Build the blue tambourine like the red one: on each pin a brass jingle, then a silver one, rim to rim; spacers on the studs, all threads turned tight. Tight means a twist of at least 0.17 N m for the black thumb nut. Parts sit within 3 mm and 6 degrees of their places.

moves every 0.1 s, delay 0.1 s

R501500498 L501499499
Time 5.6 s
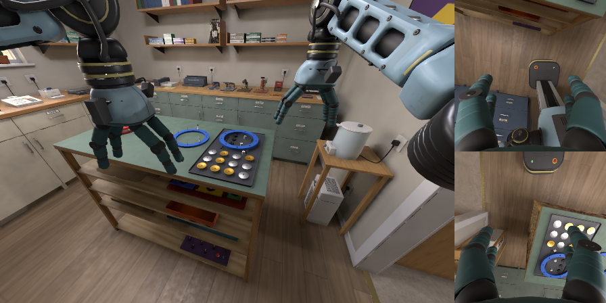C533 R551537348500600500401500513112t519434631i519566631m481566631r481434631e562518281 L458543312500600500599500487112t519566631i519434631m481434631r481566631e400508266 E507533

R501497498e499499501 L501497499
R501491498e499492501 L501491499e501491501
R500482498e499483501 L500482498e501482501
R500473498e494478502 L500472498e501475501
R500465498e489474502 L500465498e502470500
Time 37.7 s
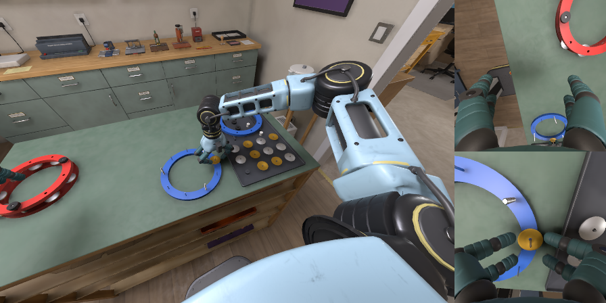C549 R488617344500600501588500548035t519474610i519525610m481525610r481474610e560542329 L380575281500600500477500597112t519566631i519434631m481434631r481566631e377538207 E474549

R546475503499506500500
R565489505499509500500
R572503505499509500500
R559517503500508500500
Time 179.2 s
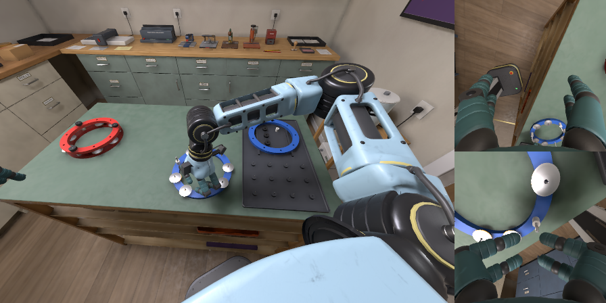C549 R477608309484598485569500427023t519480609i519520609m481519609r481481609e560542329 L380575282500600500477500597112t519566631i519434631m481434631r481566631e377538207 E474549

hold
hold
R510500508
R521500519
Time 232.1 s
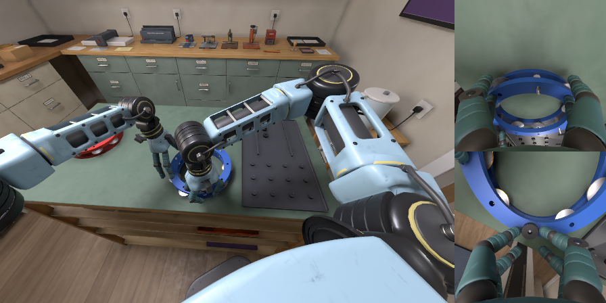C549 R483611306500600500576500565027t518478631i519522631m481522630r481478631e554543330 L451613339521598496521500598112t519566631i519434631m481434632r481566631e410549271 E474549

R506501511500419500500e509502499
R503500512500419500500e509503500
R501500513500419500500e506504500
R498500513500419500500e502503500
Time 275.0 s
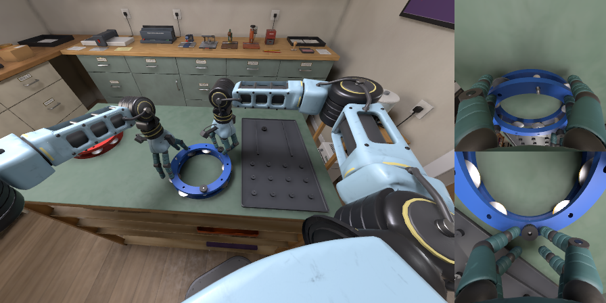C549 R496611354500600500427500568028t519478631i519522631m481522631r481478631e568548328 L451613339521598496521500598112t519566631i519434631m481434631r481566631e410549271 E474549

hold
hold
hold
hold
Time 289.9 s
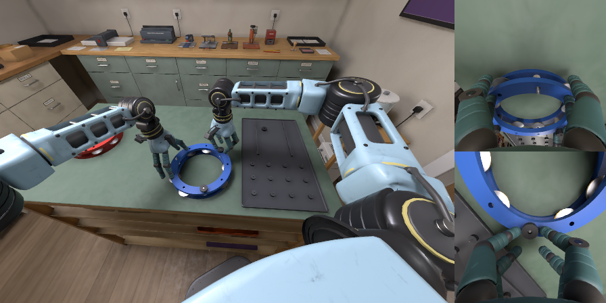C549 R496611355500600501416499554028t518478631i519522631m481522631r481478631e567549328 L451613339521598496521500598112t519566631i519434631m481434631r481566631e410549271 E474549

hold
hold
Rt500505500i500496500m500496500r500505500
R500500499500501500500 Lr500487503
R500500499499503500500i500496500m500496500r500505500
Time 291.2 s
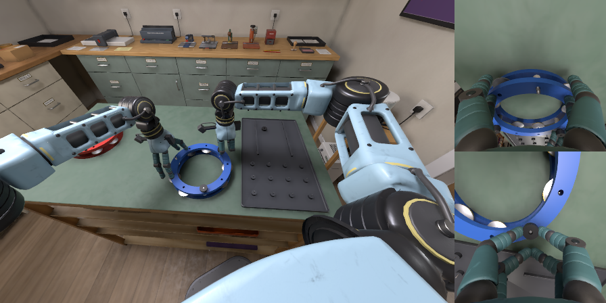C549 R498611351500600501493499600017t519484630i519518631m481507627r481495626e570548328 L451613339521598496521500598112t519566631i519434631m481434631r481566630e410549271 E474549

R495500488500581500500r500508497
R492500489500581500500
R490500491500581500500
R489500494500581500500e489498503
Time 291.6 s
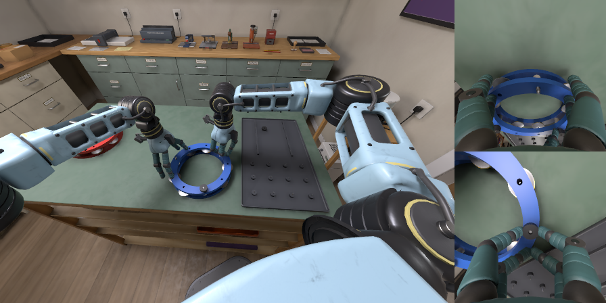C549 R496611347500600501579500561017t519484631i519517631m481507627r481495627e569547328 L451613339521598496521500598112t519566631i519434631m481434631r481566631e410549271 E474549

R488500496500581500500e488496503
R487500499500581500500e487495503
R487500501500581500500
R488500504500581500500
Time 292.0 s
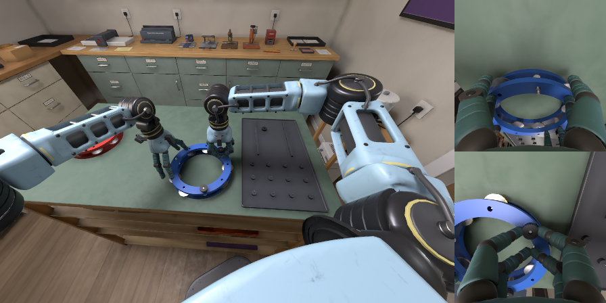C549 R492611347500600500598500480017t519484631i519517631m481507627r481495627e566547329 L451613339521598496521500598112t519566631i519434631m481434631r481566631e410549271 E474549

R489500506500581500500
R490500508500582500500
R492500510500582500500e492497501
R495500511500581500500e492496501
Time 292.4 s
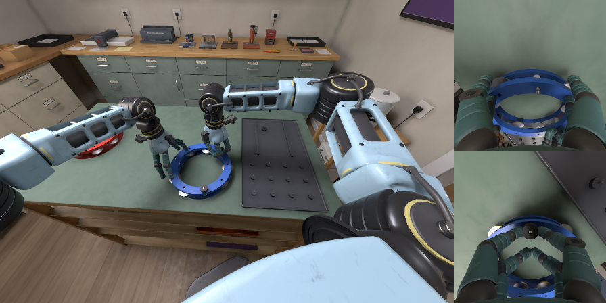C549 R489611349500600500547500412017t519483631i519517630m481507627r481495627e562547329 L451613339521598496521500598112t519566631i519434631m481434631r481566631e410549271 E474549

R498500512500581500500
R500500512500581500500
R503500512501581500500i501482493m500493497r500507496
R505500511501581500500
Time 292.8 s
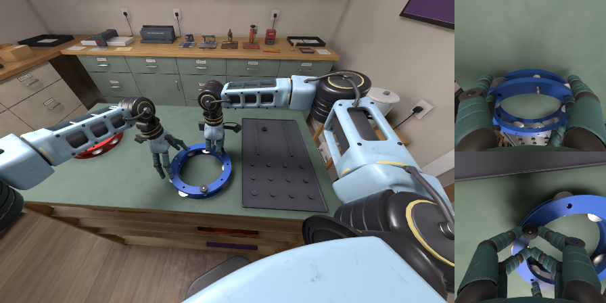C549 R489611353500600500463500407017t518483631i519517630m481507627r481495627e561546329 L451613339521598496521500598112t519566631i519434631m481434631r481566631e410549271 E474549

R508500509500581500500 Lm500517505
R509501507500581500500e507496498
R510501505500577500500
R508500503500557500500
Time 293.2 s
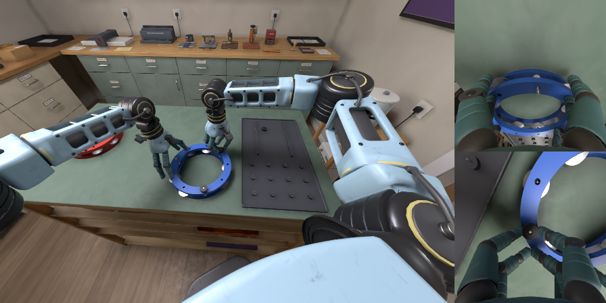C549 R492612355500600500405500468017t518483631i519517631m481507627r481495627e563545329 L451613339521598496521500598112t519566631i519434631m481434631r481566631e410549271 E474549

R504500501500534500500
hold
hold
hold
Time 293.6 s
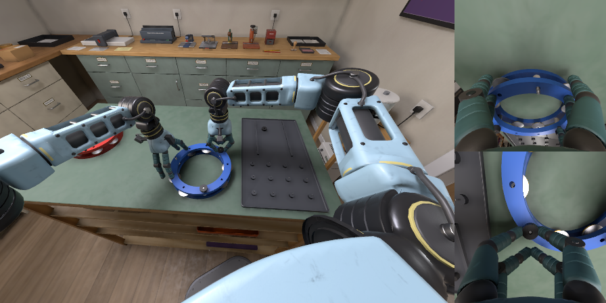C549 R493611356500600500400500496017t518483631i519517631m481507627r481495627e564545329 L451613339521598496521500598112t519566631i519434631m481434631r481566631e410549271 E474549

hold
R499500500500499500500t500509497i501486495m500495498r500505498
Rt500503499i500495498m500498499r500502499
R499500500500497500500t500499500i500501500m500501500r500499500
R498500500500492500500t500497500i500503500m500503500r500497500
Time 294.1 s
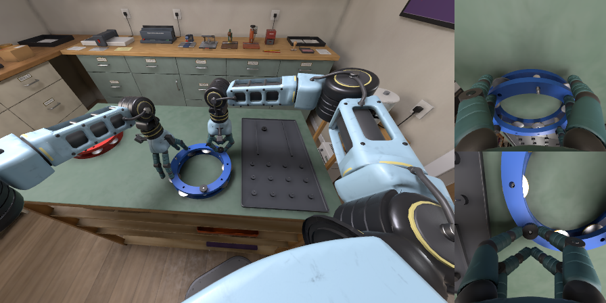C549 R493611356500600500400500496018t518483631i519517631m481507627r481495627e564545329 L451613339521598496521500598112t519566631i519434631m481434631r481566631e410549271 E474549

R495500499500472500500t500495500i500505500m500505500r500495500
R492500498500450500500
R490500495500433500500t500498500i500502500m500506501r500493501
R489500493500424500500m500507502r500491502
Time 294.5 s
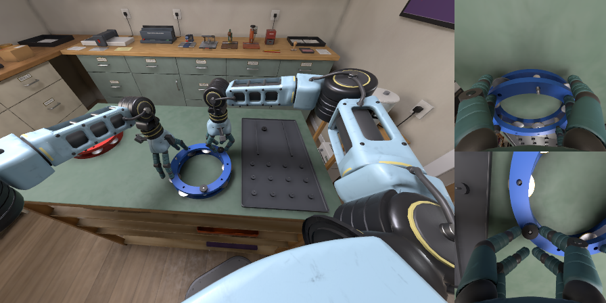C549 R492611355500600500404500473027t518478631i519522631m481511628r481490628e563545329 L451613339521598496521500598112t519566631i519434631m481434631r481566631e410549271 E474549

R490500491500421500500m500508503r500491503e494500501
R492500490500420499500m500507502r500492502
R495500488500419500500m500505502r500495502
R498500488500419500500r500497501
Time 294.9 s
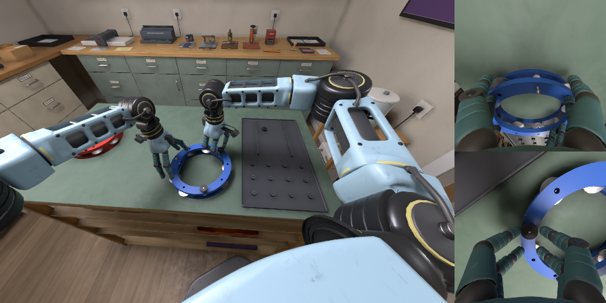C549 R489611352500600500464500407028t518478631i519522631m481519630r481481630e561546330 L451613339521598496521500598112t519566631i519434631m481434631r481566631e410549271 E474549

R501501488500419500500m500502501r500498501
R503500488500419500500
R506500489500419500500e509499498 Lm500517506
R508500491500419500500
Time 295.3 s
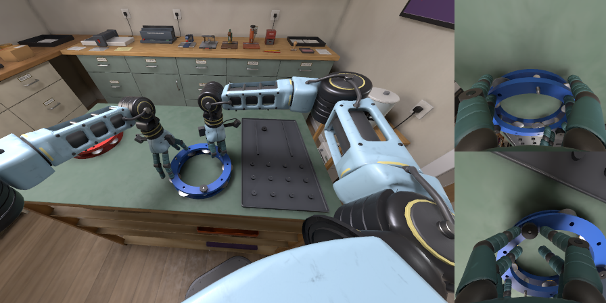C549 R489611349500600500548500413028t518478631i519522631m481522631r481479631e563547329 L451613339521598496521500598112t519566631i519434631m481434631r481566631e410549271 E474549

R510500493500419500500
R511501495500419500500 Lm500517505
R512501498500419500500
R512501501500419500500
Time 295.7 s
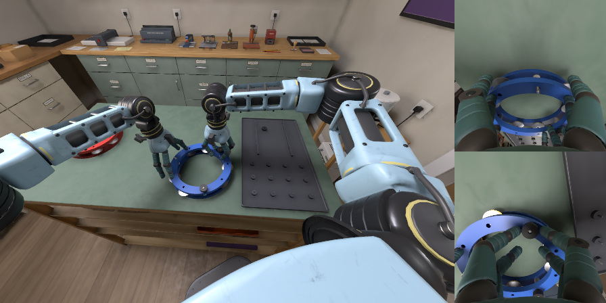C549 R492611346500600500598500481028t518478631i519522631m481522631r481478631e567547328 L451613339521598496521500598112t519566631i519434631m481434632r481566631e410549271 E474549

R512500504500420500500e511500497
R511500506500420500500 Lm500517504
R509500508500419500500
R507500510501419500500
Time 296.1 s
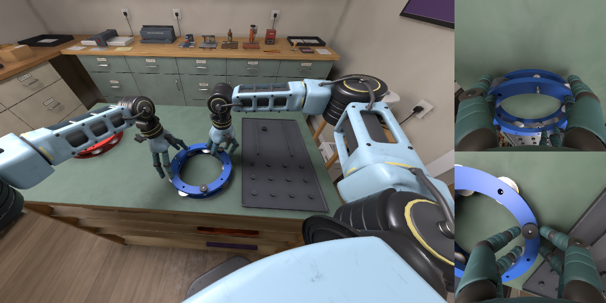C549 R496611347499600500578500562028t518478631i519522631m481522631r481478631e570547328 L451613339521598496521500598112t519566631i519434631m481434631r481566631e410549271 E474549

R504500512501419500500
R502500513500419500500e498502501
R500500512500419499500e494500502
R497500512500419499500e493498502
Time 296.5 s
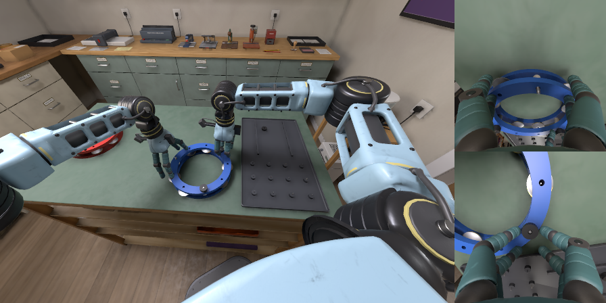C549 R498611350499600500514500599028t518478631i519522631m481522631r481478631e570548327 L451613339521598496521500598112t519566631i519434631m481434631r481566631e410549271 E474549

R494500511500419500500
R492500510500423500500
R493501507500443500500
hold
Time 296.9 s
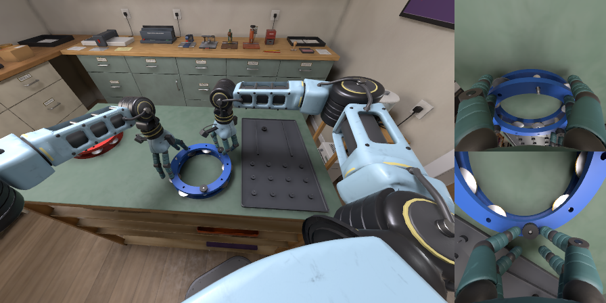C549 R497611354500600500434500575028t518478631i519522631m481522631r481478631e568548328 L451613339521598496521500598112t519566631i519434631m481434631r481566631e410549271 E474549

R498500502500486500500
hold
hold
hold
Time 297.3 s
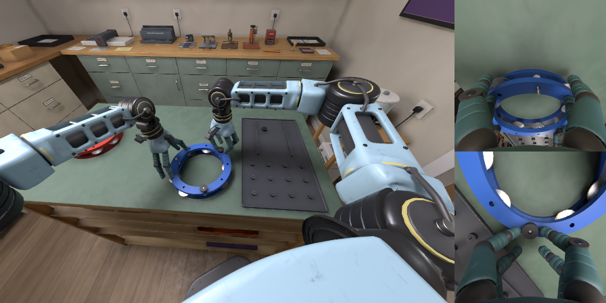C549 R496611355500600500415500553028t518478631i519522631m481522631r481478631e567549328 L451613339521598496521500598112t519566631i519434631m481434631r481566631e410549271 E474549

Rt500505500i500495500m500495500r500505500
R499500499500501500500i500490500
R499500499500502500500t500505500i500496500m500495500r500505500
R500500499500503500500t501500500i500501500m500495500r500505500 Lm500516505
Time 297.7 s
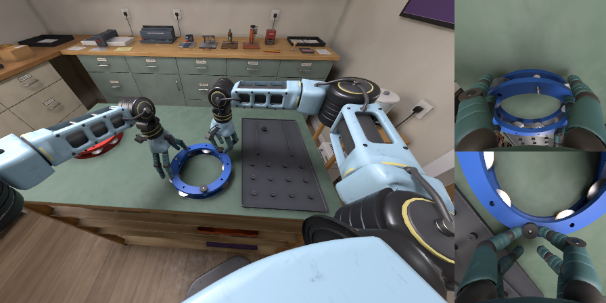C549 R496611355500600500415500553021t518481631i519518631m481518631r481482631e567549328 L451613339521598496521500598112t519566631i519434631m481434631r481566631e410549271 E474549

R500500499500505500500t500501500i500498500m500497500r500503500
R501500499500509500500t500508497i500485495m500489496r500511496
R502500497500525500500t500517493i500474489m500479489r500522489
R504501495500543500500t500522490i500467483m500472484r500528484
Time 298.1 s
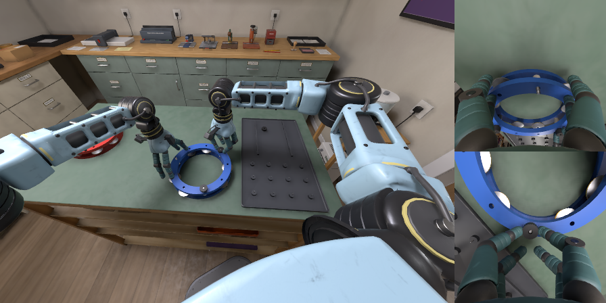C549 R496611355500600500419500559019t519483631i519518631m481511630r481489630e567549328 L451613339521598496521500598112t519566631i519434631m481434631r481566631e410549271 E474549

R505500493500557500500m500479487r500521487 Lm500517505
R505500491500565500500i500468483e506496498
R503500490500567500500
R501500489500568500500
